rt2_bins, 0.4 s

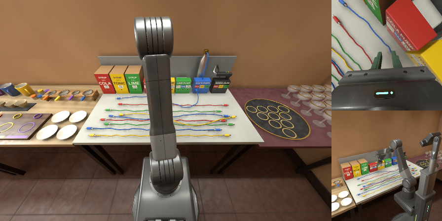R 635 94 107, 24 34 -91, 82 -57 1, 27. Base. Head 0 46. Camera -87 0 600, 70 0 -72, 0 -100 0

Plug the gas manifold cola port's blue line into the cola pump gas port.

0 125 203 122 128 128 176 192 128 128 128 128 128
